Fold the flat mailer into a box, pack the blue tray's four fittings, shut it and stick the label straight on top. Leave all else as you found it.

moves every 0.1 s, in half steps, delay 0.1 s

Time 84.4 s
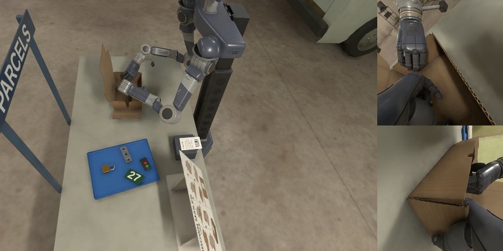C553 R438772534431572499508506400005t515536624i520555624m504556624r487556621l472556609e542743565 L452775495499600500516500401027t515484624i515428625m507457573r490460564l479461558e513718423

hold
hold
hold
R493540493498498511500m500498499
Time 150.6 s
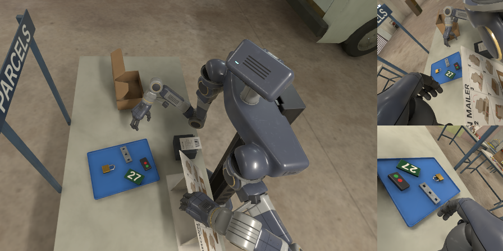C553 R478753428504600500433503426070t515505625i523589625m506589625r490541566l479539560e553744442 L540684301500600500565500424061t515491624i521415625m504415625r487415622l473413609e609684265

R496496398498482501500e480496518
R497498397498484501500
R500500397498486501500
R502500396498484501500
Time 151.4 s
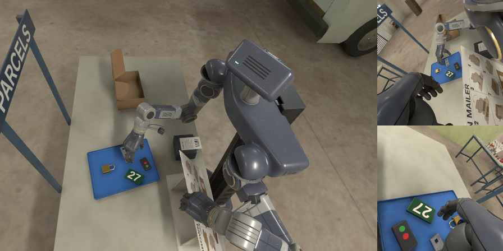C553 R477754382503600501452502412070t515505625i523589625m506589625r490541566l479539560e539741447 L540684301500600500565500424061t515491624i521415625m504415625r487415622l473413609e610684266

R498524416498490504500
R499534439498492504500
R499538465e495500496
R498536487
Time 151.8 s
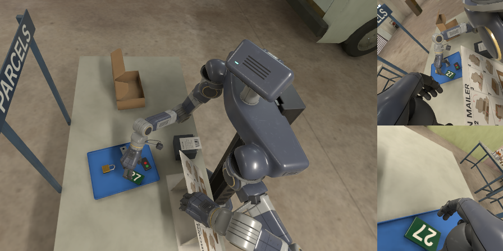C553 R476760365501600500459501409070t515505625i523589625m506589625r490541566l479539560e530739445 L540684300500600500565500424061t515491624i521415625m504415625r487415622l473413609e610684266

R500524500
R502512503
hold
hold
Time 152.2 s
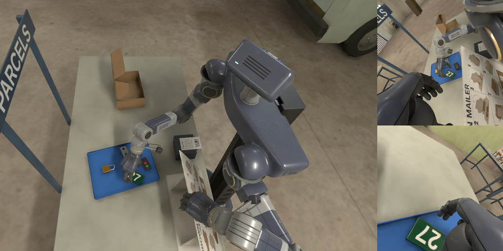C553 R476764364501600500458500409070t515504625i523589625m506589625r490541566l479539560e531740444 L540684301500600500565500424061t515491624i521415625m504415625r487415622l473413609e610684266

R499498503
hold
hold
R499498506
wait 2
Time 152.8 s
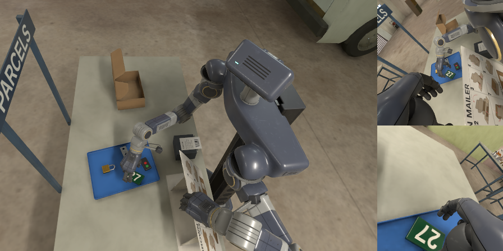C553 R476764365500600500458500409070t515504625i523589625m506589625r490541566l479539560e531740444 L540684301500600500565500424061t515491624i521415625m504415625r487415622l473413609e610684266

R501498502
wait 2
R501508502
R501520502
R501528502
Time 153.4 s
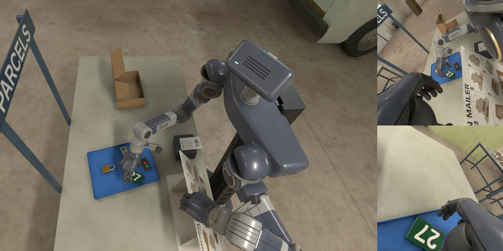C553 R475765365500600500458500409070t515504625i523589625m506589625r490541566l479539560e531740444 L540684301500600500565500424061t515491624i521415625m504415625r487415622l473413609e610684266

R501532502
R501528502
R502522503
R502516503
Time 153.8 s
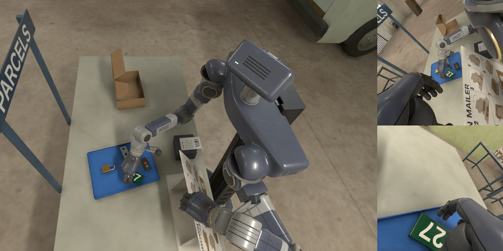C553 R475771365501600500458500409070t515504625i523589625m506589625r490541566l479539560e534741444 L540684301500600500565500424061t515491624i521415625m504415625r487415622l473413609e610684266

R501512502
R501506502
hold
hold
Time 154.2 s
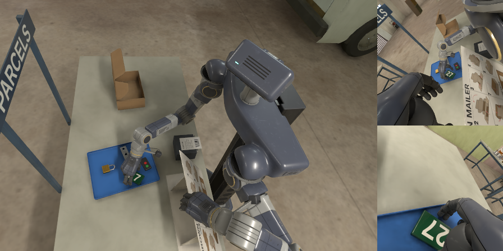C553 R475774365500600500458500409070t515504625i523589625m506589625r490541566l479539560e535741444 L540684301500600500565500424061t515491624i521415625m504415625r487415622l473413609e610684266

Rt500503500i500496500m500497500
Rt500504500i500495500m500495500
Ri500495500
Rt500504500i500495500m500495500
Rt500504500i500495500m500495500
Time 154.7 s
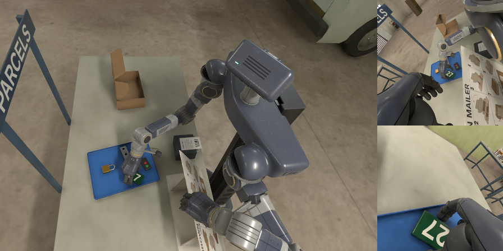C553 R475774365500600500458500409062t515508625i523584625m506585625r490541566l479539560e536741444 L540684301500600500565500424061t515491624i521415625m504415625r487415622l473413609e610684266

Ri500495500m500495500
Rt500504500i501495500m500495500
Rt500504500i500495500m500495500
Rt500499500i501500500m500495500
Rt500504500i500499500m500499500
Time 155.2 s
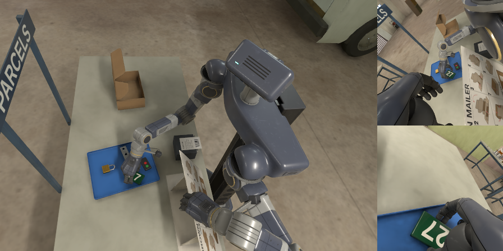C553 R475774365500600500458500409053t515511625i524579625m506579625r490541566l479539560e536741444 L540684301500600500565500424061t515491624i521415625m504415625r487415622l473413609e610684266

Rt501513499i499495500m500496499r500500498l500500498
Rt501522497i499490499m500493498r500500497l501500497
Rt501523497i499490499m500491498
Rt501523496i499487498m500488497r500500497l501501497
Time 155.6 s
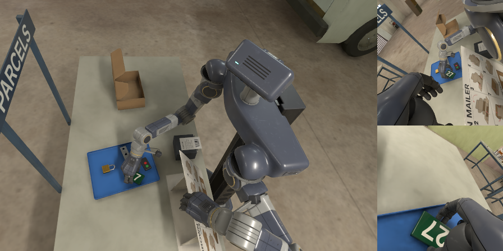C553 R475774365500600500458500409050t515513625i524578626m506578625r490541564l479539558e536741444 L540684301500600500565500424061t515491624i521415625m504415625r487415622l473413609e610684266

Rr500500497
Rl500500498
Rr500500497l500500498
R501492502
R501484502r500501497l500501498
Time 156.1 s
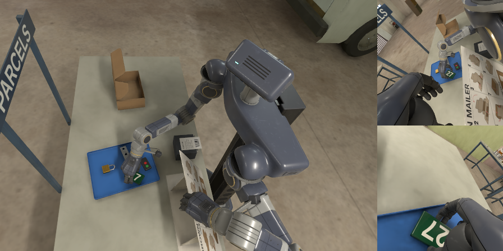C553 R475774365500600500458500409050t515513625i524578625m507578625r490540561l479540555e536741444 L540684301500600500565500424061t515491624i521415625m504415625r487415622l473413609e610684266

R501472502
R503466501r500501498l500501498
R503472501
Rm499488497r499501498l500501498
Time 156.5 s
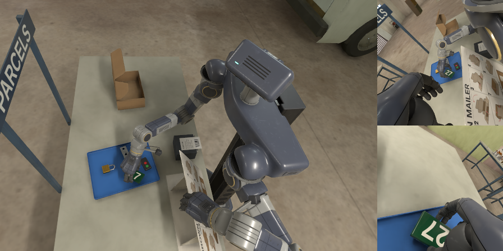C553 R475769365500600500458500409050t515513625i524578626m507578625r490541558l479541553e534741444 L540684301500600500565500424061t515491624i521415625m504415625r487415622l473413609e610684266

hold
hold
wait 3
R501500502
hold
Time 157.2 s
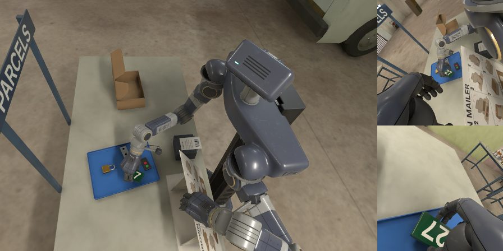C553 R475768365500600500458500409050t515513625i524578626m506578625r490542556l478542551e533740444 L540684301500600500565500424061t515491624i521415625m504415625r487415622l473413609e610684266

hold
hold
R502480506
R501462516
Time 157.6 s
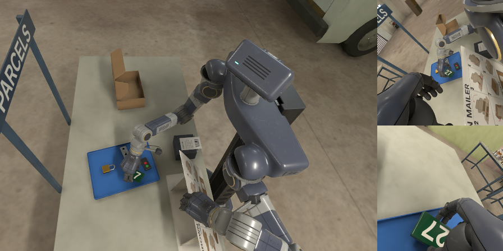C553 R476768365501600500458500409050t515513625i524578626m506578625r490542556l478542551e533740444 L540684301500600500565500424061t515491624i521415625m504415625r487415622l473413609e610684266

R495454539500502500500
R491456563497504499500
R492462586496506498500
R493472600498508497500e534506519
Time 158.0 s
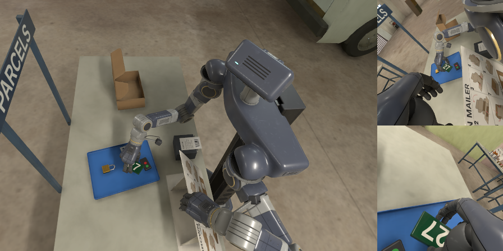C553 R474759375500600498456499410050t515513625i524578626m506578625r490542556l478542551e534740446 L540684300500600500565500424061t515491624i521415625m504415625r487415622l473413609e610684266

R495476606498508497500
R499478608496508498500
R501480609496510498500
R504480609499512498500
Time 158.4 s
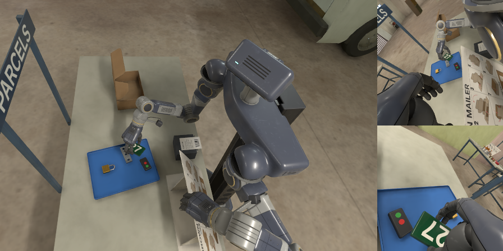C553 R473753397502600495450497413050t515513625i524578626m506578625r490542556l478542551e543742448 L540684301500600500565500424061t515491624i521415625m504415625r487415622l473413609e610684266

R508480607499514498500
R510482608499514498500
R511484609499514498500
R511486609499516498500
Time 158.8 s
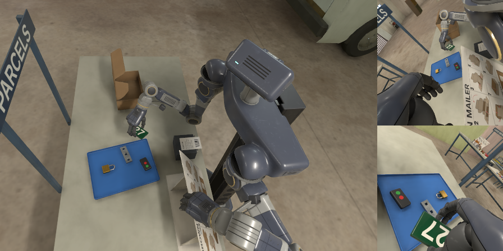C553 R475750420502600494442496419050t515513625i524578626m506578625r490542556l478542551e548743447 L540684301500600500565500424061t515491624i521415625m504415625r487415622l473413609e610684266

R510486608500518500500
R510486608500518500500
R509488609500518500500e501494531
R506490608500518500500
